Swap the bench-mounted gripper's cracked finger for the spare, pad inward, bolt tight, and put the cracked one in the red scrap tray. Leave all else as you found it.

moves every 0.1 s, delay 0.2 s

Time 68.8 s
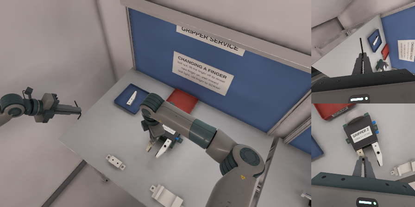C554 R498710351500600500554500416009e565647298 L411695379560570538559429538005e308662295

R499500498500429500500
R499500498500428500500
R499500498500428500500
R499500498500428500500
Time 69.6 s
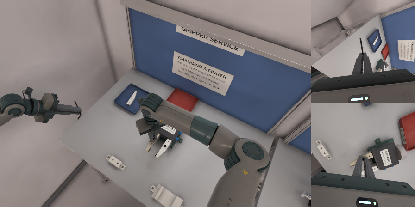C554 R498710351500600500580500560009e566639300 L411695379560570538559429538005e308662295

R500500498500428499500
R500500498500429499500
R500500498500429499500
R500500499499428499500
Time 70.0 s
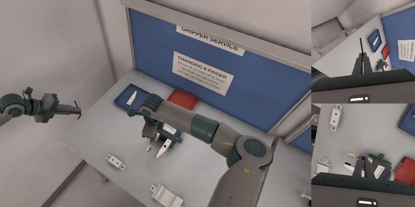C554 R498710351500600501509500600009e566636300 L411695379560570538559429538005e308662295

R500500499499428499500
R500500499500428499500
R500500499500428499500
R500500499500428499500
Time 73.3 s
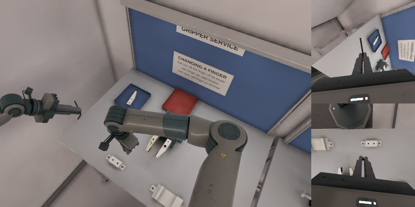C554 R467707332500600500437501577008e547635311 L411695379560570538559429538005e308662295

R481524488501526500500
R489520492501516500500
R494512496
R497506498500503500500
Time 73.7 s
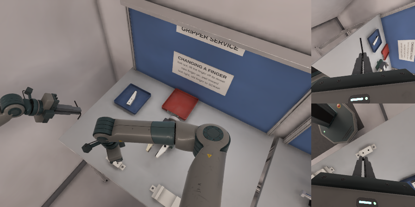C554 R459715327500600500472500596008e541642312 L411695379560570538559429538005e308662295

hold
hold
hold
hold
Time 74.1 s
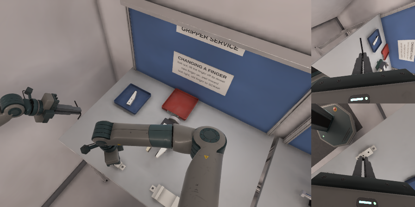C554 R458717327500600500477500597008e541643312 L411695379560570538559429538005e308662295

hold
R499501499
R498502499
R497504499
R496505499
R496506499
R497506499
R498507499
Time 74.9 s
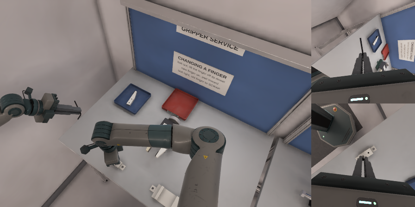C554 R458718327500600500477500597008e540644312 L411695379560570538559429538005e308662295

R499507499
R499507499
R499507499
R499506499
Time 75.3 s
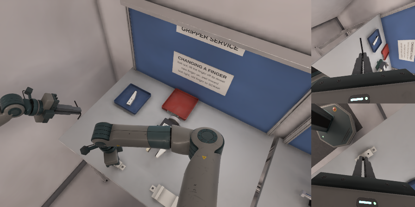C554 R457720327500600500477500597008e540646312 L411695379560570538559429538005e308662295

R499506499
hold
hold
R499501499500501500514
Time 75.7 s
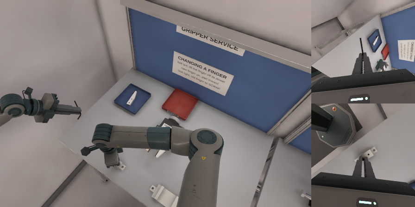C554 R457722327500600500477500597008e539647311 L411695379560570538559429538005e308662295

R499501499500501500511
hold
hold
hold
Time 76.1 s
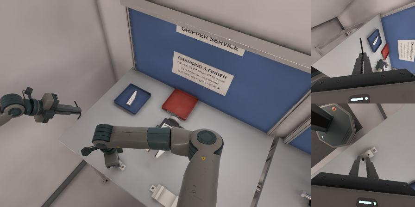C554 R457722327500600500477500597019e539647311 L411695379560570538559429538005e308662295

hold
R499496499
R500491499
R502484500501504499500
R505479502503510499505
R510476505506520497500
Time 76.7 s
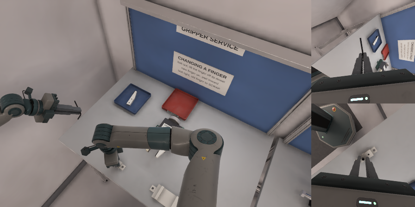C554 R457720327500600500478500597019e540645312 L411695379560570538559429538005e308662295

R516475508508530496500
R521477510510538496500
R524479512512542497500
R525482512514544498500e513492497
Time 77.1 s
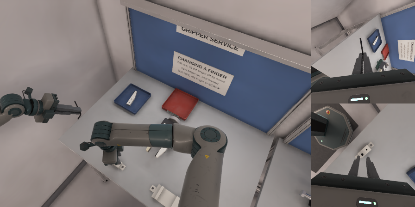C554 R461712329504600506502494600024e542641312 L411695379560570538559429538005e308662295

R525484513515544499503e511494497
R525486513516544501500
R525487513516544502505e512496496
R525489513517544504500e510486498
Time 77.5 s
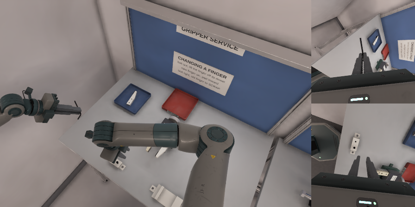C554 R470706334511598518550479584027e546639311 L411695379560570538559429538005e308662295

R525490513518543504500e511482499
R525491513520542506500e510479499
R525493513521542507503e510484498
R526494514521541509500e510484497
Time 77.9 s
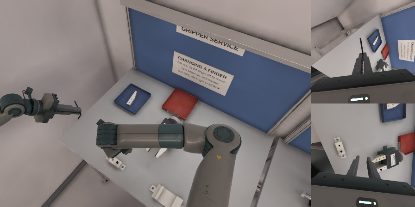C554 R479702338519594529585469543029e550635310 L411695379560570538559429538005e308662295

R527496514522541510500e510490496
R527498515523540511500e510491496
R526502515523538512500e510497495
R524505515521534511500e510500495
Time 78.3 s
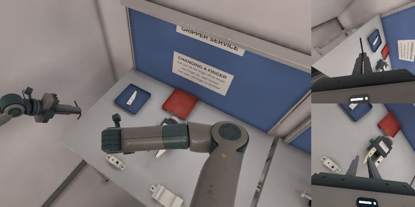C554 R488700344526587541596475491032e553631309 L411695379560570538559429538005e308662295

R521509514518528510504e508499496
R515511510513519507500e505501497
R510512507509512505497e505503497
hold
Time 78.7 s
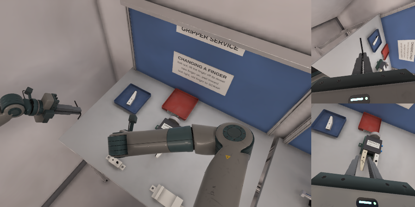C554 R496702349533581549587494452036e556631308 L411695379560570539559429538005e308662295

R502505501
hold
hold
hold
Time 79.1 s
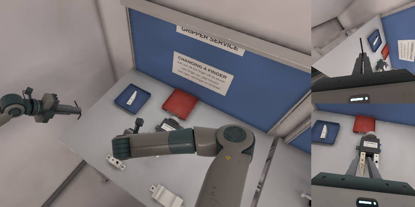C554 R498704350534579551584500445033e557632307 L411695379560570538559429538005e308662295

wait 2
R499505500
R499509502
R500514503
R500516504500499500500
